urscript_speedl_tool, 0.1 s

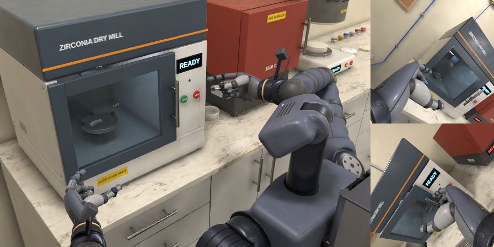R 79 441 996, -100 6 -5, -4 16 99, 59, tips 15 -4 124, 16 97 125, 6 44 74, -10 40 66, -21 39 60. L -210 579 732, 37 4 93, 91 16 -37, 60, tips 15 4 124, 16 -97 125, 6 -44 74, -10 -40 66, -22 -39 60. Camera 1705, 0 50 87, 100 0 0

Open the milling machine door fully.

speedl(in_tool([-0.001, 0.031, -0.013, -0.03, -0.16, 0.00]), a=5) # right
rq_move(144) # right
set_thumb([0.001, 0.033, -0.004]) # right
set_index([0.000, -0.043, -0.006]) # right
set_middle([0.000, 0.000, 0.000]) # right
set_ring([0.000, 0.000, 0.000]) # right
set_little([0.000, 0.000, 0.000]) # right
speedl(in_tool([0.090, -0.021, 0.127, -0.53, -0.12, 0.07]), a=5) # left
rq_move(144) # left
set_thumb([0.001, -0.031, -0.004]) # left
set_index([0.000, 0.034, -0.005]) # left
set_middle([0.000, 0.000, 0.000]) # left
set_ring([0.000, 0.000, 0.000]) # left
set_little([0.000, 0.000, 0.000]) # left
